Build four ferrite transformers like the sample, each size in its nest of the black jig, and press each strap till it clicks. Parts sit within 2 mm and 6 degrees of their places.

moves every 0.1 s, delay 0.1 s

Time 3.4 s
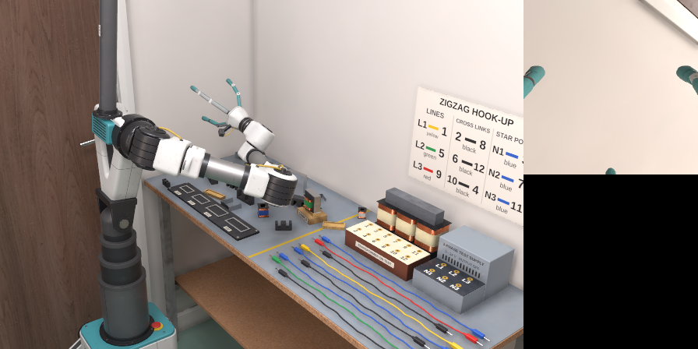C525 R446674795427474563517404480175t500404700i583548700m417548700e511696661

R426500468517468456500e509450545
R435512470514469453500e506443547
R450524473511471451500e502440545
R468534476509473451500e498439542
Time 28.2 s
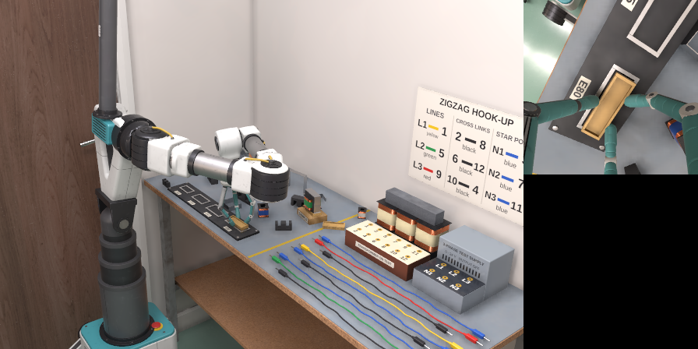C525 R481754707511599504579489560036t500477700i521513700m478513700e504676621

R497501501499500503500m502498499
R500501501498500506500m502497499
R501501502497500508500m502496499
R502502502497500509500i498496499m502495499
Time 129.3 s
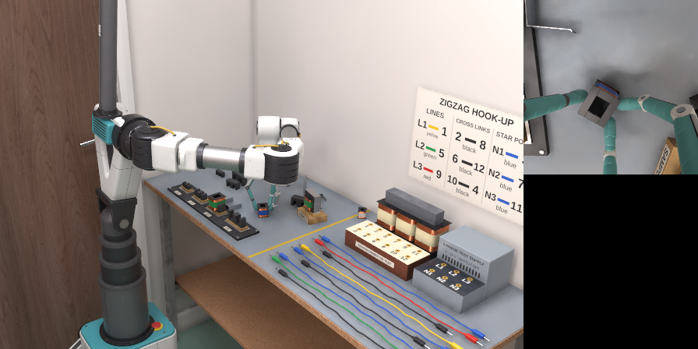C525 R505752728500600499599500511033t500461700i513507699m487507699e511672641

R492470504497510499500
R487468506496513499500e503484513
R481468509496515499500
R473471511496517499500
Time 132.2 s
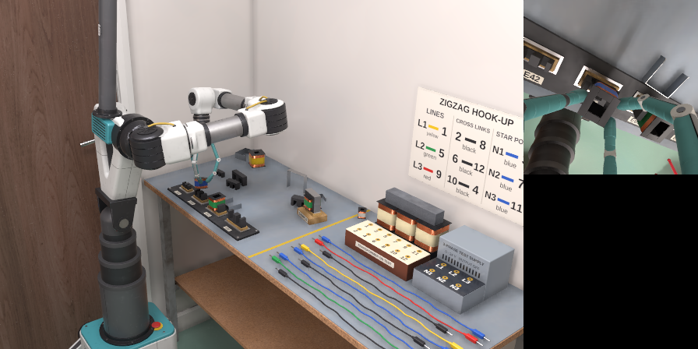C525 R448738753501597476560480423033t500461700i513507699m487506699e506661704

R499504499
hold
R498502500500500500500
R498501501
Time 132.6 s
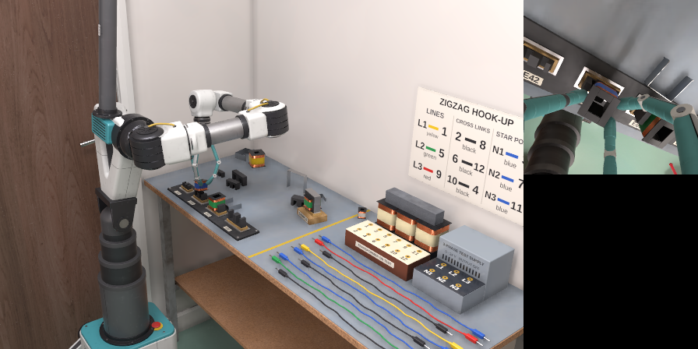C525 R448740752500597477561482423033t500461700i513507699m487506699e507662703

R498500502
R498499503
R497499502
hold
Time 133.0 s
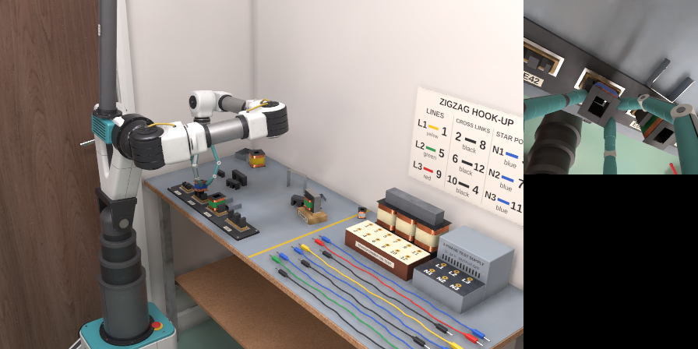C525 R448741753500597477561482423033t500461700i513507699m487506699e507663704

R498500501
R498500500
hold
R497499499
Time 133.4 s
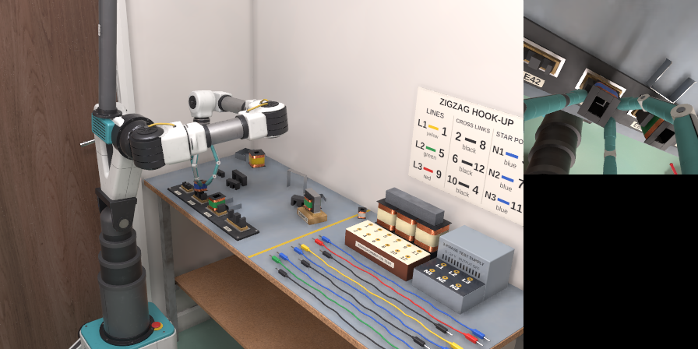C525 R447741753500597477561482423033t500461700i513507699m487507699e506663704

R497499498501500500500
R498501495507501500500
R499503492515501501500e513500466
R499504488520501502500
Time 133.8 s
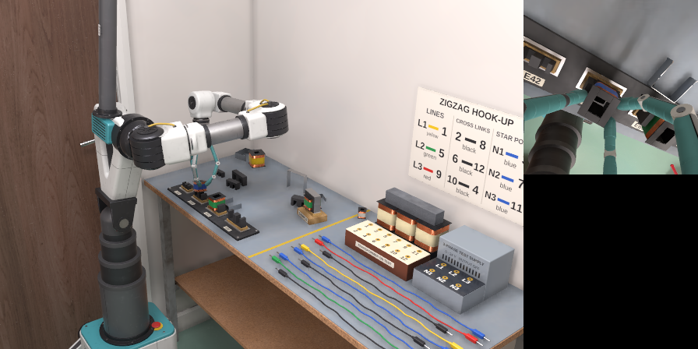C525 R447741752500598479561483422033t500461700i513507699m487507699e507663703

R499504488522501502500
R499504491516501501500
R499505496
R499506499
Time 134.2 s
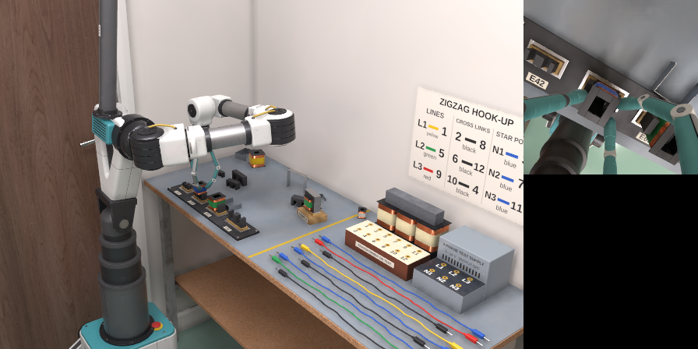C525 R447743750498600503560503420033t500461700i513507699m487506699e512664687

R499507501
R499506501
R499506500
hold
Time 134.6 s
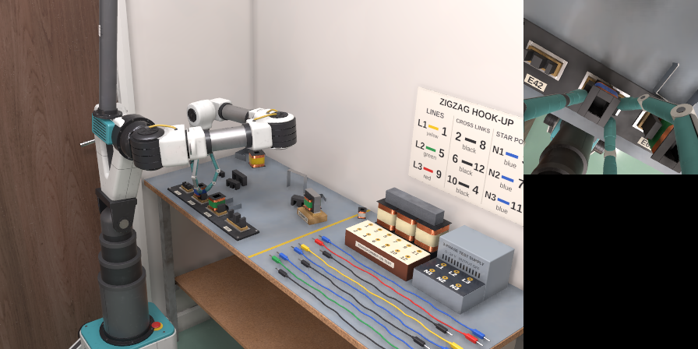C525 R447746750498600504560504420033t500461700i513507699m487506699e512665687

hold
hold
hold
Rt500504499i500501500m500501500
R499498500t500501500i500500501m500500501
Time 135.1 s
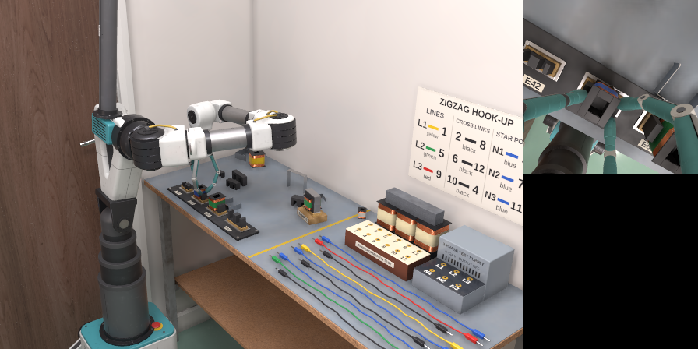C525 R447747750498600504560504420033t500461700i513507699m487506699e512666687

Rt500499500i501500500m499500500
R499496500t500498500i501499499m498500499
R499489501t500498500i502500499m498500499
R499481502t500497500i503501500m497501500
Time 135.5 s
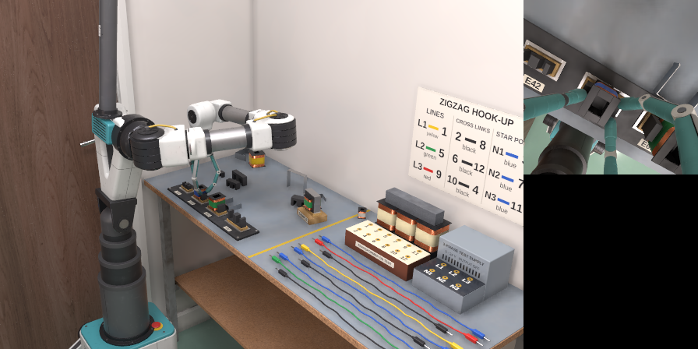C525 R447747750498600504560504420036t500459700i514508699m486508699e512666687

R502474507t500493500i511507501m489506501
R506471513500501500500t500488500i520512501m480512501
R513474523500502500500t500485499i523514500m477514500
R519479533500503500500t500484500i520512500m480512500
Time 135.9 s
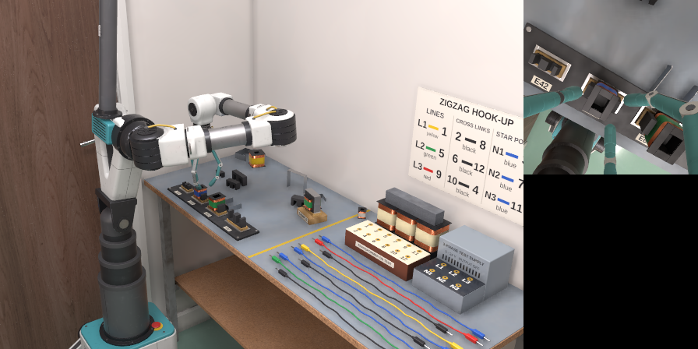C525 R448740752498600504559504420060t500451700i526515700m474514700e512662687

R524485542500504499500t500484500i517510500m483510500e496492513
R527489547501505499500t500487500i513508500m487508500e495495516
R529492551501506499500t500494500m492505500e494496519
R531495554501507499500t500500499
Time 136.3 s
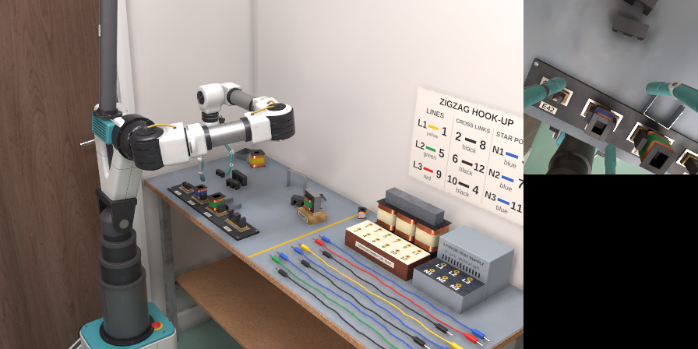C525 R456734764498600504556504417112t500429700i551529700m449529700e511659691

R533497556502507498500t500503500
R533498558502508498500t500504500
R534499558502508498500t500504500
R534499559502508498500t500504500
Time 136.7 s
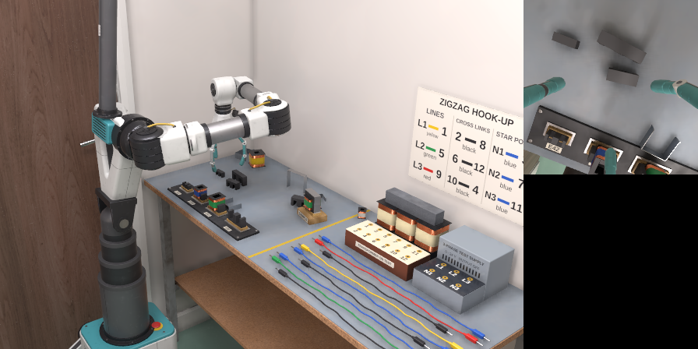C525 R467733782500600505549504413116t500431700i554531700m446531700e508659700

R534499559502508498500t500504500
R534499558502508498500t500503500
R533500557502508498500t500502500
R532500555502508498500
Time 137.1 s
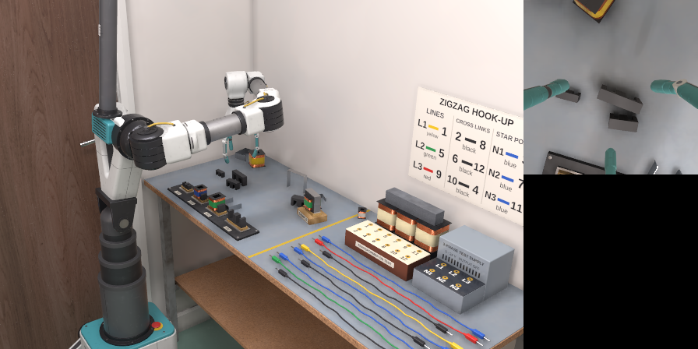C525 R479733802501600506541505409113t500436699i554531700m446531700e502660712

R531501553502507498500
R530503551502506498500
R527505547502504499500
R524508542502503499500
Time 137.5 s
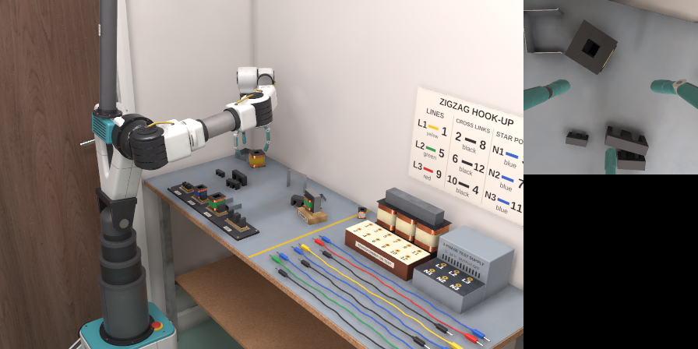C525 R490734819503600506533505406113t500437700i554531700m446531700e493662726

R517511531502502499500
R511513520
R505510510
hold
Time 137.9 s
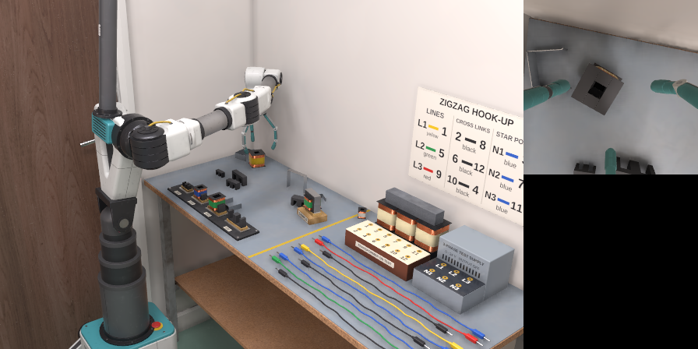C525 R497738832503600508531506405113t500437700i554531700m446531700e483666737

hold
hold
hold
Ri492495500m508495500
hold
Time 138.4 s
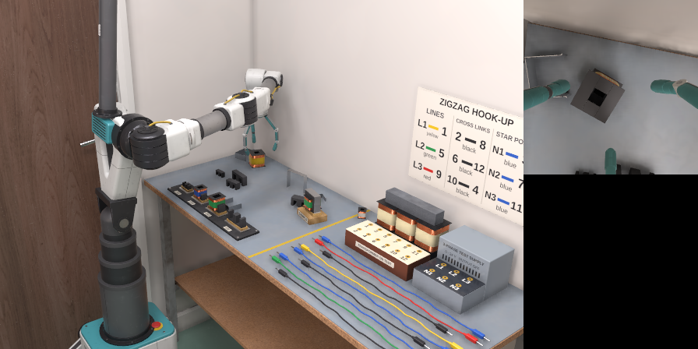C525 R498739832504600508531507405113t500437700i554531700m446531700e483666737

Ri492495500m508495500
Ri492495500m508496500
Ri492495500m508496500
Ri492496500m508496500
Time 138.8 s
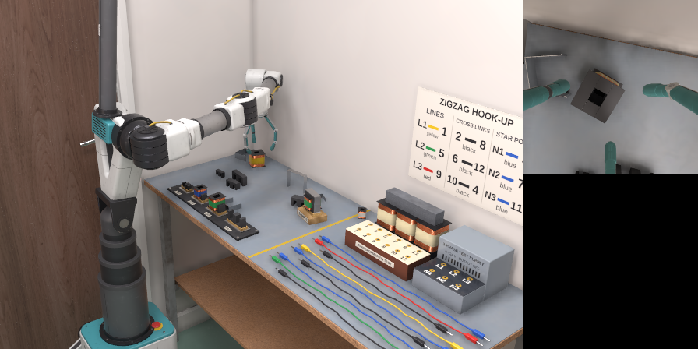C525 R498739832504600508531507405094t500437700i542524700m458524700e483666737

Ri493496500m507496500
Ri493496500m507496500
Ri493496500m506496500
Ri494496500m506496500
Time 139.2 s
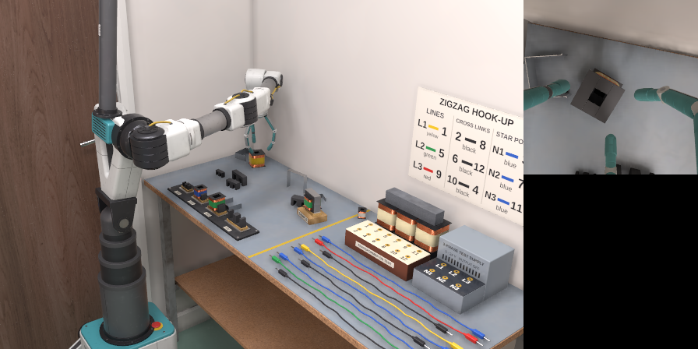C525 R498739832504600508531507405080t500437700i532519700m467519700e483666737

Ri494496500m506497500
Rm505497500
hold
hold
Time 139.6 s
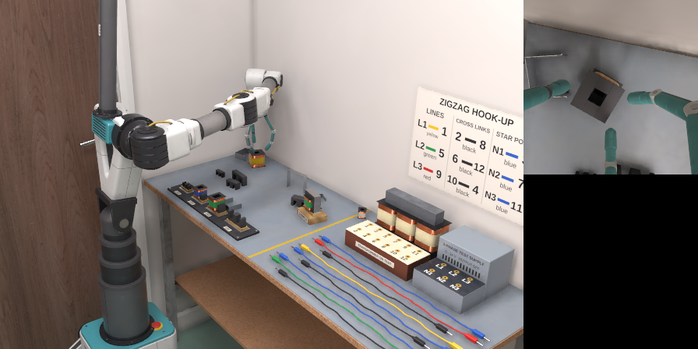C525 R498739832504600508531507405070t500437700i526515700m473515700e483666737

R498506499500501499500
R498513498499501499500
R498518498
R499520499
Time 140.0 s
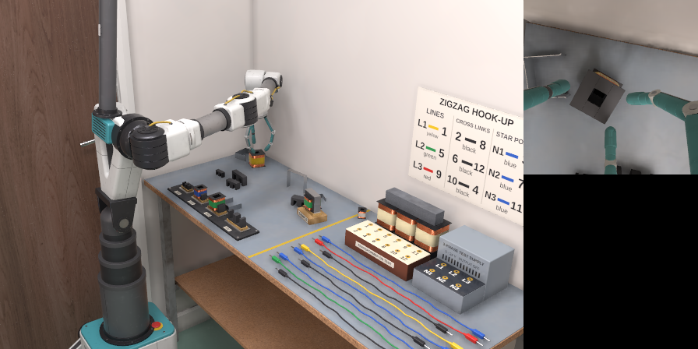C525 R497741832504600508530506405068t500437700i525514700m475514700e483668737

R499519499
R499517499
R498511499
hold
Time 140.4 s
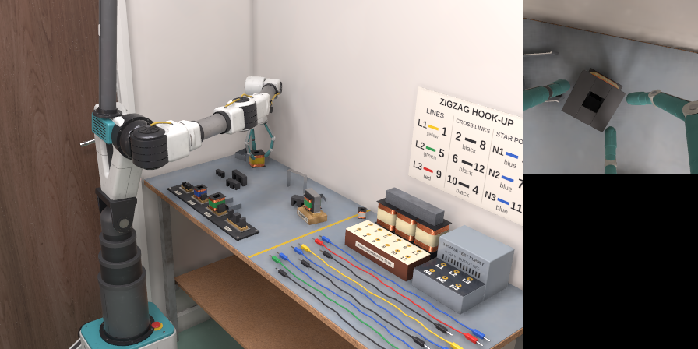C525 R498747832505600507530506405068t500437700i525514700m475514700e483671737

R498501500
hold
hold
hold
Rt500514500i492496500m508496500
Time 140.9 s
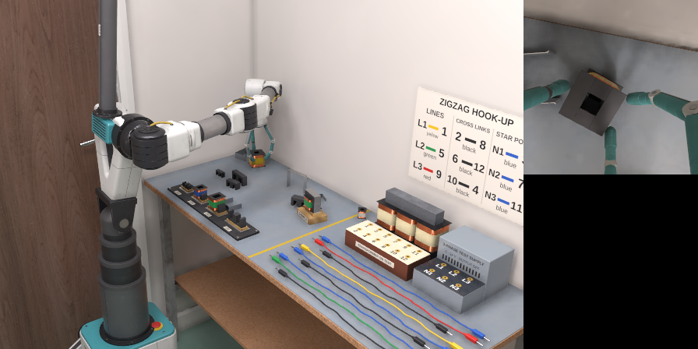C525 R497749832505600507530506405068t500437700i525514700m475514700e483671737

hold
Rt500512500
Rt500514499i496497499m505496499
Rt500514499i494494498m506493498
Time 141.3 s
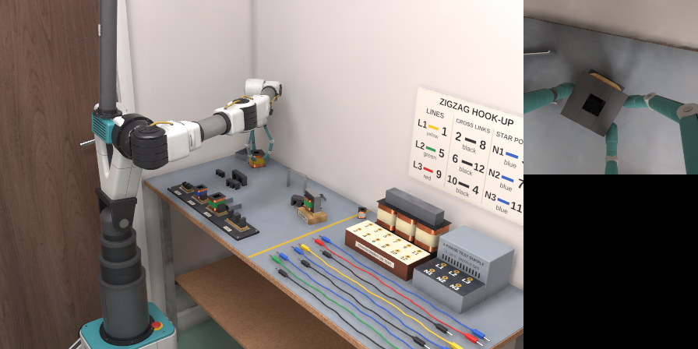C525 R497749832505600507530506405055t500444700i519512700m481513700e483671737

Rt500514499i493491497m508490497
Rt500514499i491488496m508487497
Ri492487496m507486496
Ri493486496m507485496
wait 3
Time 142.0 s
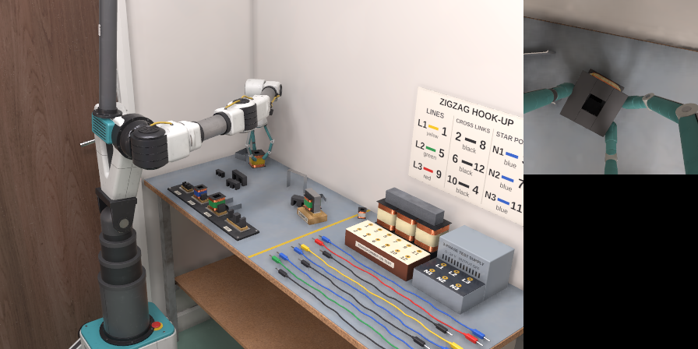C525 R498749832505600507530506405052t500444699i518510699m482511700e483671737

hold
R498498500
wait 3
R498496499
R498490499
R498481499
R498470496500499500500
R497462492
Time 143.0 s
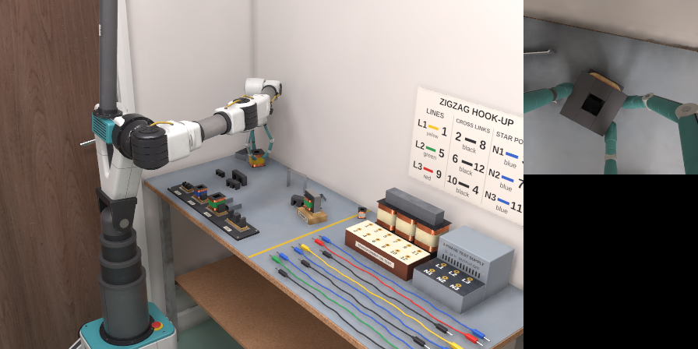C525 R497747832505600507530505405052t500444699i518510699m482510700e483670737

R497457483499498500500
R496457475499498501500
R495461465499497501500
R494467456499497501500
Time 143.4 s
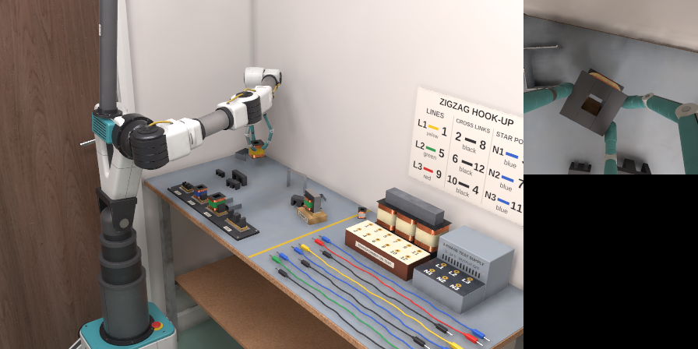C525 R497735827505600506532504405052t500444699i518510699m482510700e487663733

R494474448498496501500
R493480442497496501500
R493486436497495501500
R492491433497495501500
